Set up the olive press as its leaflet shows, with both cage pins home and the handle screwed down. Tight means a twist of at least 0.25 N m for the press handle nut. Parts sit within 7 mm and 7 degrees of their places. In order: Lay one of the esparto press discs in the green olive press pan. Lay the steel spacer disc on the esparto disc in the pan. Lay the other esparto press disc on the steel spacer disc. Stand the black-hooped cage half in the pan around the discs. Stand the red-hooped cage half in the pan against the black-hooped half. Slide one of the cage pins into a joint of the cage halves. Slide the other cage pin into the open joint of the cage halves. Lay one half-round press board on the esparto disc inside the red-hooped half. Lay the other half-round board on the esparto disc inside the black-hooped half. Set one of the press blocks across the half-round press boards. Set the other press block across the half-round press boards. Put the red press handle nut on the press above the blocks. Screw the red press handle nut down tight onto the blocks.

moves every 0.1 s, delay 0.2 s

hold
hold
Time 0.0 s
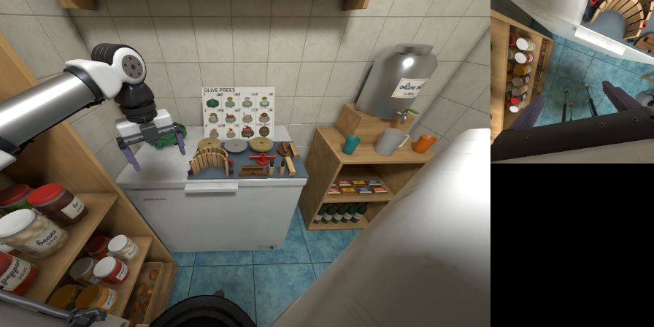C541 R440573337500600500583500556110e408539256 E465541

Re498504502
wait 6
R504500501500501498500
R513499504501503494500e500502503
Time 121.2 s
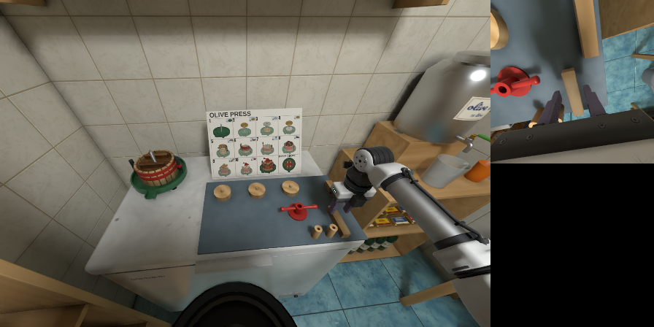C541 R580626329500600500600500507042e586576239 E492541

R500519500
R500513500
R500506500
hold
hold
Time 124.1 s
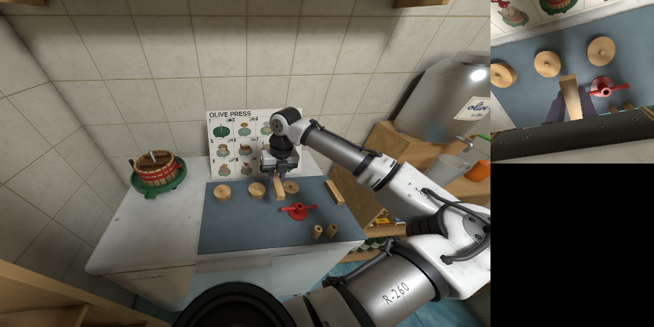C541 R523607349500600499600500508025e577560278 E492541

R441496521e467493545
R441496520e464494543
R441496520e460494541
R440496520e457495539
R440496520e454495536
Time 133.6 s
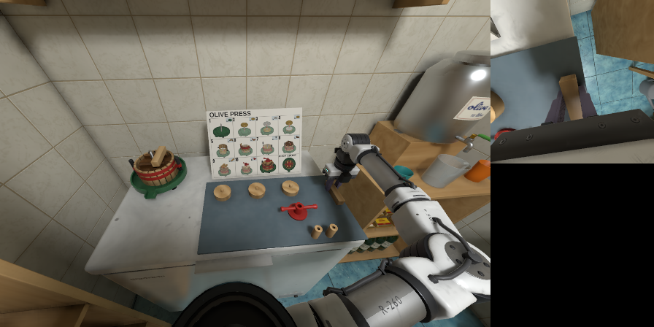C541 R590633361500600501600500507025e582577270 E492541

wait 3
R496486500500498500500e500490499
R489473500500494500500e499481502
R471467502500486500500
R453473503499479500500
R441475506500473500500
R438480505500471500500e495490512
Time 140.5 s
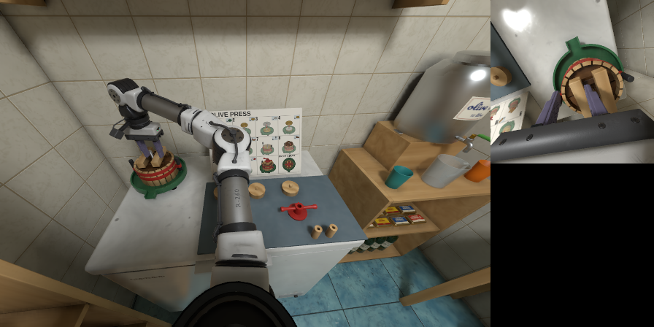C541 R418597370500600499401501515046e501559332 E492541

R562512482500518500500e566495484
R562513483499518500500e562501481
R561512483499518500500e559505478
R561511483499518499500e557504474
R561511483500518499500e555504470
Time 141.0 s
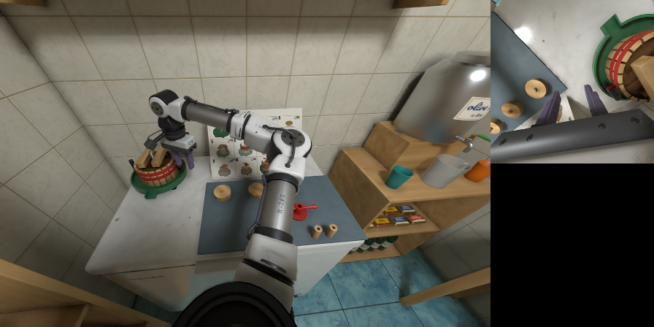C541 R449602362500600499411501545046e533558324 E492541

R561512483500518500500e552505466
R561512483500519500500e550506462
R561512483499518500500e547506459
R561511483499518500500e542505457
R561511483499518499500
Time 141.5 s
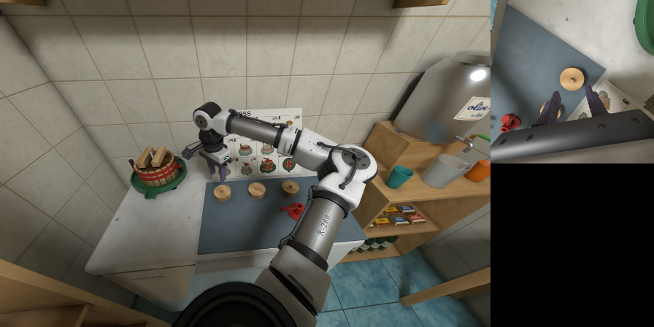C541 R480608353500600500429500571046e559560306 E492541

R560511483500518499500
R560511483500518500500e532509450
R560511484500518500500e528508449
R560511484500518499500e525507447
R560511484500517499500e520508449
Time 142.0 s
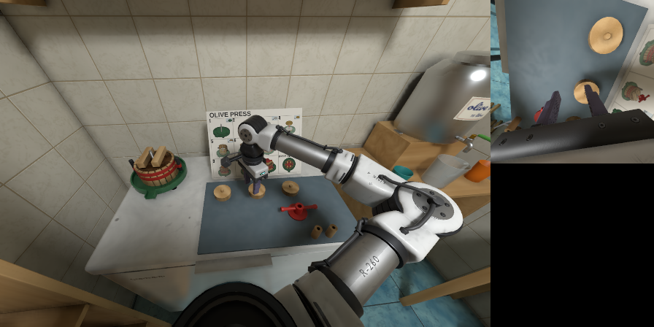C541 R510614345500600499455500589046e577565280 E492541

R559511484500517500500e516506449
R557510484500517500500
R549509486500515499500
R539507490500512499500
R522504495
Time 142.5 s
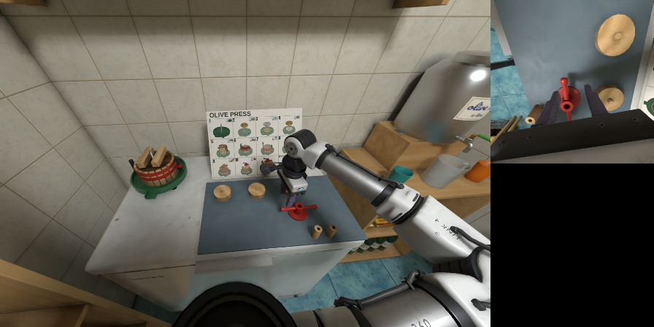C541 R540619336500600500484500599046e585569256 E492541

R508501498
hold
hold
hold
R500508501
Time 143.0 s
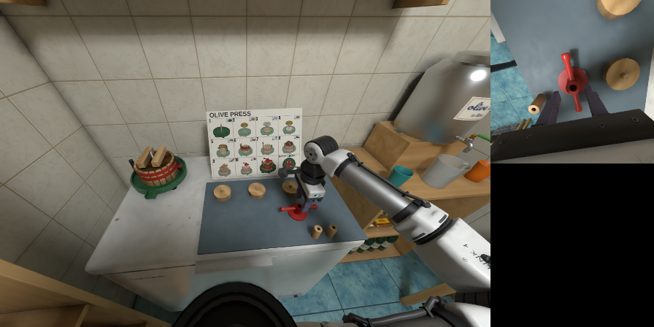C541 R548621334500600500492500600046e585570252 E492541

R501517502500500501500
R500523502e501511500
R500524501e501510499
R500519499e500507500
R500513500
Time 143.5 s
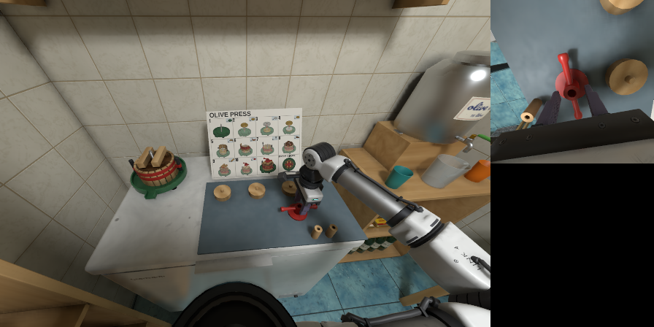C541 R548627335500600500492500600046e585573252 E492541

R500506500
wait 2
R500500500500500500460
R500500500500500500460
R500500500500500500460
hold
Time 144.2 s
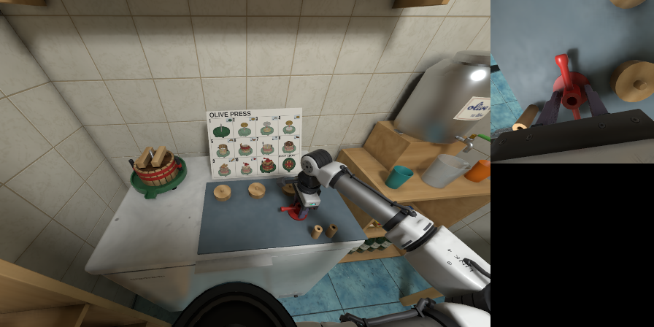C541 R548632335500600500492500600046e586575252 E492541

R500500500500500500460
R500500500500500500470
hold
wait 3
R493486502
R484473504
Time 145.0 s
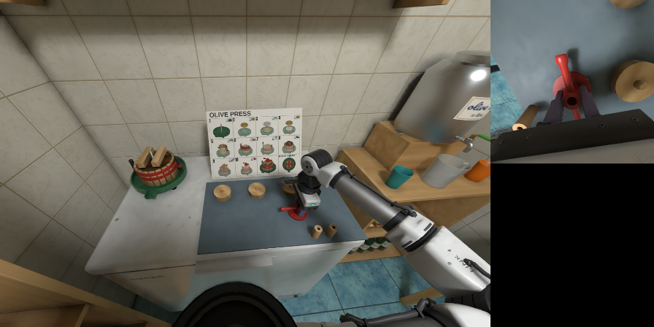C541 R548632335500600500492500600030e586575252 E492541

R466467508500498500500e495480525
R451470512500497500500e492481537
R441475515500497500500e488482546
R438480515500497500500e484485550
R438483515500497500500e480485551
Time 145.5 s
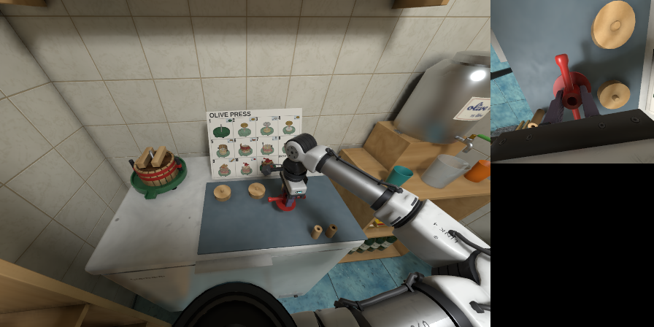C541 R530619339500600500489500599030e583567266 E492541

R437485515500497500500e476486552
R438485516500497500500e471486552
R437485515500497500500e467487551
R438485515501497501500e464487547
R437485515501497501500e460487545
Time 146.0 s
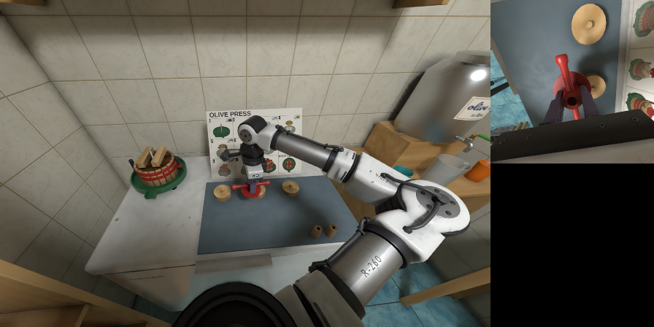C541 R498611347501600499484501599030e569560293 E492541

R438485515500497500500e456488543
R438485515500496500500e452489541
R438485516e450491537
R438485516501497501500e447490533
R437485515501497500500e444491529
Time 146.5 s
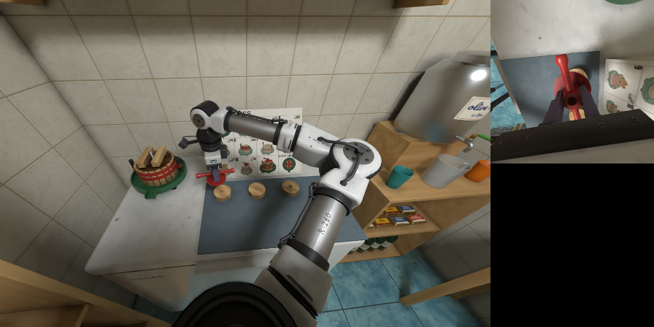C541 R469605354500600499478501598030e552555311 E492541

R438485515501496500500e442492525
R438485515500497500500e440494521
R438484516500497501500e440494516
R438484516501497501500e437494512
R438485515501497500500e434497508
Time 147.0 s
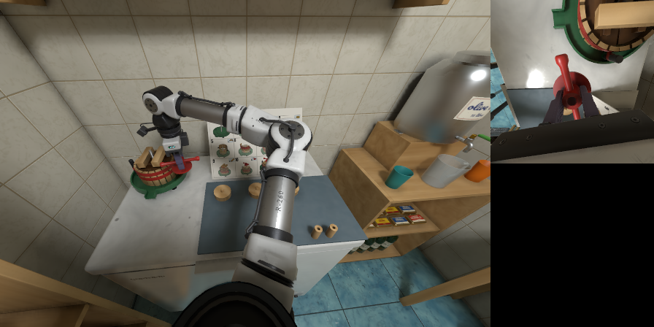C541 R434597363500600499473501596030e516551327 E492541

R438485515501497500500e432499503
R440486515501497500500e431500498
R449487514501497500500e438500493
R460490511e449501490
R478493507501499501500e472500493
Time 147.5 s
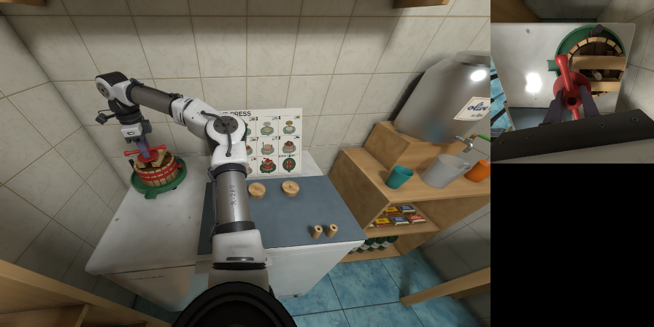C541 R403590370500600499468501595030e482550329 E492541

hold
R502498502
hold
hold
R506499512500499499500
